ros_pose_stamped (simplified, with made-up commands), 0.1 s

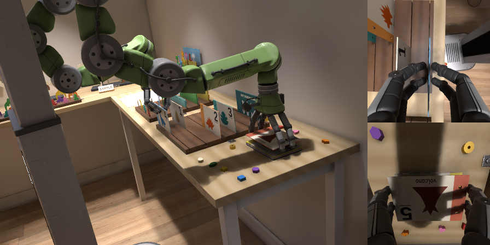R 501 -307 15, -3 0 -100, 15 99 0, 126, tips 19 -80 143, 18 80 143, -18 80 143, -18 -80 143. L 333 105 83, -3 -34 -94, -99 14 -2, 9, tips 18 12 146, 18 -13 146, -18 -12 146, -18 13 146. Base. Camera -173 -1024 454, 44 83 -34, 85 -51 -16
right_pose: {position: {x: 0.5012, y: -0.3069, z: 0.0148}, orientation: {x: -0.075, y: -0.997, z: -0.001, w: 0.013}}
right_gripper: {position: 0.1261}
right_thumb: {thumb_x: 0.0186, thumb_y: -0.0798, thumb_z: 0.1431}
right_index: {index_x: 0.0184, index_y: 0.0800, index_z: 0.1429}
right_middle: {middle_x: -0.0184, middle_y: 0.0802, middle_z: 0.1427}
right_ring: {ring_x: -0.0184, ring_y: -0.0803, ring_z: 0.1428}
left_pose: {position: {x: 0.3332, y: 0.1045, z: 0.0829}, orientation: {x: 0.642, y: -0.746, z: 0.123, w: 0.124}}
left_gripper: {position: 0.0089}
left_thumb: {thumb_x: 0.0184, thumb_y: 0.0121, thumb_z: 0.1463}
left_index: {index_x: 0.0184, index_y: -0.0128, index_z: 0.1464}
left_middle: {middle_x: -0.0184, middle_y: -0.0119, middle_z: 0.1464}
left_ring: {ring_x: -0.0184, ring_y: 0.0133, ring_z: 0.1464}
base: {forward: 0.0000, left: 0.0000, turn_left: 0.000}

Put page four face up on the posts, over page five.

right_pose: {position: {x: 0.5003, y: -0.3057, z: 0.0141}, orientation: {x: -0.075, y: -0.997, z: -0.001, w: 0.012}}
right_thumb: {thumb_x: 0.0186, thumb_y: -0.0659, thumb_z: 0.1481}
right_index: {index_x: 0.0184, index_y: 0.0572, index_z: 0.1500}
right_middle: {middle_x: -0.0184, middle_y: 0.0629, middle_z: 0.1489}
right_ring: {ring_x: -0.0184, ring_y: -0.0584, ring_z: 0.1498}
left_pose: {position: {x: 0.3330, y: 0.1044, z: 0.0831}, orientation: {x: 0.642, y: -0.746, z: 0.123, w: 0.124}}
left_gripper: {position: 0.0021}
left_thumb: {thumb_x: 0.0184, thumb_y: 0.0081, thumb_z: 0.1463}
left_index: {index_x: 0.0184, index_y: -0.0088, index_z: 0.1464}
left_middle: {middle_x: -0.0184, middle_y: -0.0082, middle_z: 0.1464}
left_ring: {ring_x: -0.0184, ring_y: 0.0093, ring_z: 0.1464}
base: {forward: -0.0001, left: -0.0001, turn_left: 0.000}
